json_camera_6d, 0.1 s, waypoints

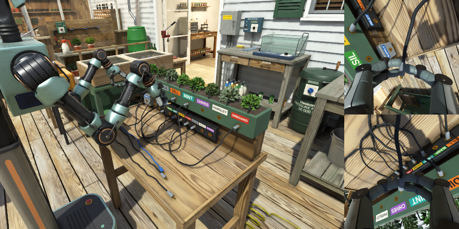R -34 -48 1012, 45 65 61, -8 -65 76, 5, tips 0 -13 130, 12 9 130, -12 10 132. L -318 -193 1315, 48 69 54, -86 49 14, 5, tips 0 13 130, 12 -8 132, -12 -11 132. Base. Camera 629, -3 -88 -47
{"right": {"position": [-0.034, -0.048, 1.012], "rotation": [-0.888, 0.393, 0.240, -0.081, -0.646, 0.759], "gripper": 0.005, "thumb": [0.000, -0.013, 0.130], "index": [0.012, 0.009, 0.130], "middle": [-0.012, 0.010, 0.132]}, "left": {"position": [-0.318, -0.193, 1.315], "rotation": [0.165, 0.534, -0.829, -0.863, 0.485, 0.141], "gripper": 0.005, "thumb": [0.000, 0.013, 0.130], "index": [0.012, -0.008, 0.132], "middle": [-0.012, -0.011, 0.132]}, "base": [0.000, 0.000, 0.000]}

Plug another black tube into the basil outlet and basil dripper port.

{"right": {"position": [-0.038, -0.056, 1.027], "rotation": [-0.883, 0.442, 0.159, -0.169, -0.613, 0.772], "gripper": 0.000, "thumb": [0.000, 0.005, 0.117], "index": [0.012, -0.004, 0.122], "middle": [-0.012, -0.006, 0.121]}, "left": {"position": [-0.311, -0.193, 1.317], "rotation": [0.097, 0.563, -0.821, -0.878, 0.437, 0.196], "gripper": 0.000, "thumb": [0.000, -0.011, 0.111], "index": [0.012, 0.015, 0.115], "middle": [-0.012, 0.011, 0.116]}, "base": [0.000, 0.000, 0.000]}
